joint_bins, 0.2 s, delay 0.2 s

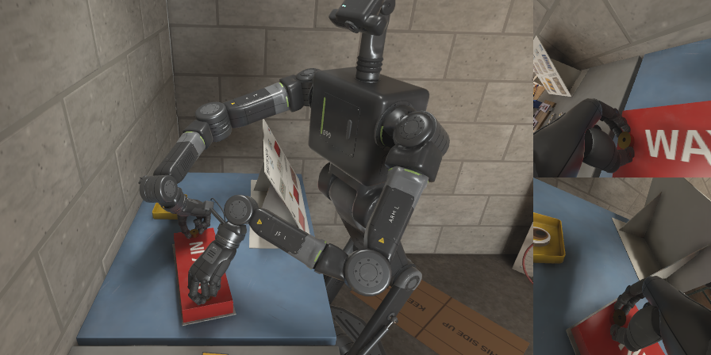R joints 75 12 -94 55 98 -109 -154, 455 -127 63, 0 0 -100, -95 -32 0, 21, tips 15 28 124, 24 64 126, 6 65 125, -10 40 66, -21 39 60. L joints 39 21 -51 99 9 -94 66, 505 117 63, 0 0 -100, -94 -33 0, 21, tips 15 -28 125, 24 -64 126, 7 -65 125, -10 -40 66, -21 -39 60. Torso joints 388. Base. Camera 707 760 750, -42 -77 -49, -88 47 3

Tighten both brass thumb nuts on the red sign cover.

120 148 146 140 144 152 192 8 130 139 124 127 123 126 128 123 126 128 128 126 128 128 126 133 150 126 126 180 177 55 9 128 123 126 128 131 127 128 130 128 128 128 127 129 128 128 128 128 128 128
